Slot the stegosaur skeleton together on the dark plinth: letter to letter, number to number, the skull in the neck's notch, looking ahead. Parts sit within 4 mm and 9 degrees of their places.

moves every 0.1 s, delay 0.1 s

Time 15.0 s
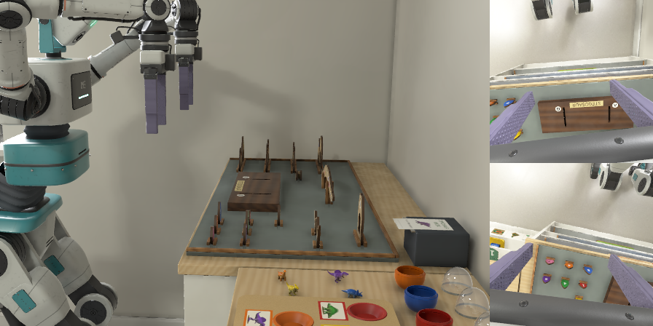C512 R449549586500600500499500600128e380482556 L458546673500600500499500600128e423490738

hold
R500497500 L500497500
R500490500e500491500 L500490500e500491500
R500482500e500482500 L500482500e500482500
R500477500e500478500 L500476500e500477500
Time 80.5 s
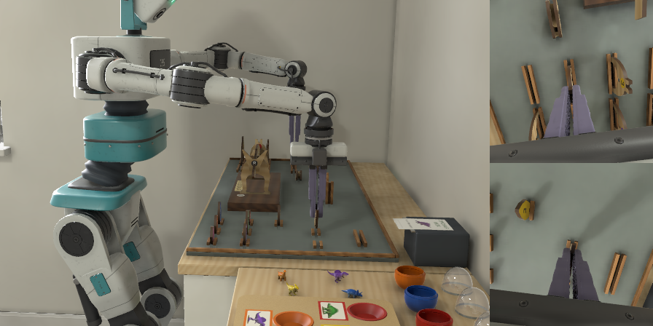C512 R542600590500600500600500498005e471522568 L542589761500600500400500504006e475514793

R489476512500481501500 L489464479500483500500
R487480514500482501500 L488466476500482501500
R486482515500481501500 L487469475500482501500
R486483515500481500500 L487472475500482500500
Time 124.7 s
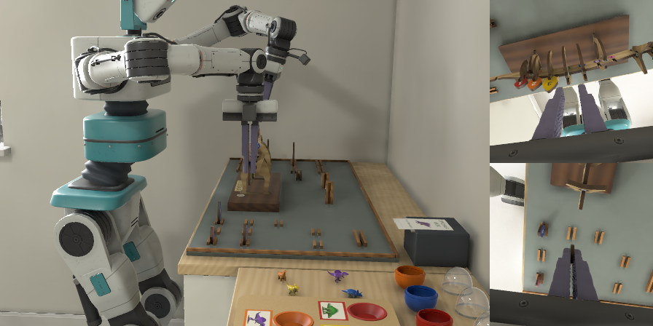C512 R503575609500600500600500493005e455506554 L509556685476597504480499402025e492484752

R504476548e528482529 L506502552498517498500e487503541
R504478549e527481533 L506503551498518498500
R504480550 L506504550497519498500
R504482551 L505506548497518498500
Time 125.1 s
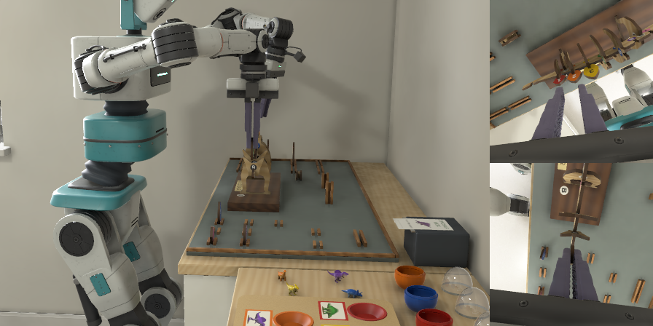C512 R504565627499600500600501493005e465500564 L511556704480598506458497409025e487485766

R505483551 L505507547498518498500
R504485551 L505507546498519498500
R504487552 L505507545498519498500e479511530
R504490553 L505508545498518498500
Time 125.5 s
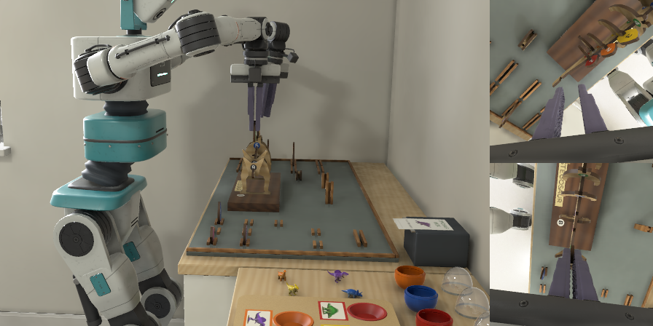C512 R506558650499600500600501493005e475495582 L514559725485599506434494425025e479492782

R505493552 L506509545498518497500
R505497548 L506511545498519497500
R504502541 L505511545498519498500
R502506530 L505511545498519498500
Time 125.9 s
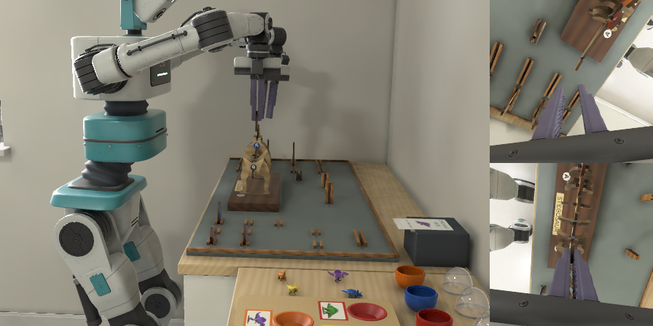C512 R508555672499600500600501493005e481493603 L516563745490599505416495446025e469499794

R502509517 L505512545498518498500
R501508508 L505515546498518497500
L506517547498519497500
L505519547498519498500
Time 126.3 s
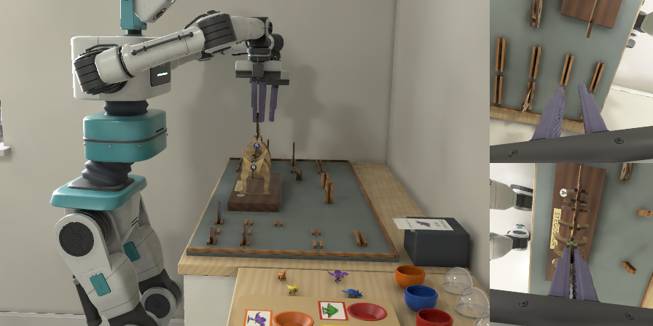C512 R509558681500600500600500493005e482495611 L518570768496600503403497475025e455509804

R500500500 L505522546499518498500
L505524541499516498500
L504525532499513498500
L502522521499509498500
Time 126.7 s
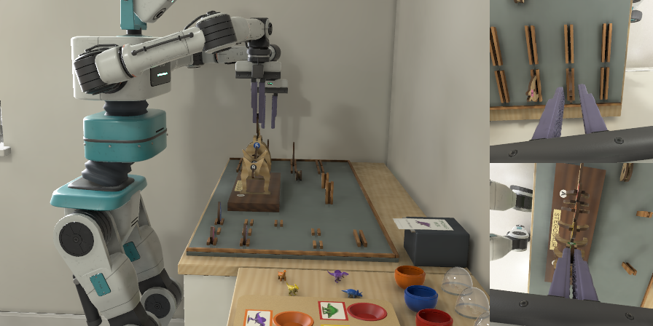C512 R509558681500600500600500493005e482495611 L521580786499600501400499500025e449514807

L501517511500505499500
L501511504
L501505501
hold
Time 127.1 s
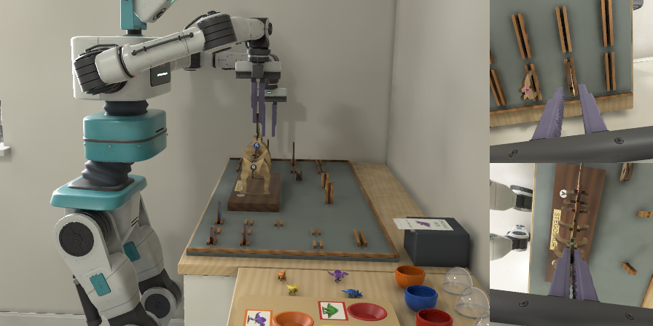C512 R509558681500600500600500493005e482495611 L521586791500600500400500507025e448515808

hold
R500503500 L500505499
R500506499 L500510499
R500507499 L499514499
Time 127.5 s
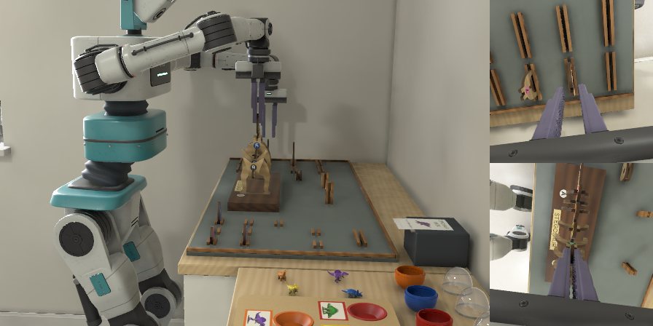C512 R509558681500600500600500493005e482495611 L521587791500600500400500506025e448516808

R501506500 L500514499
R500507500 L500511500
R500509500 L500506500
R500510500 L500502500
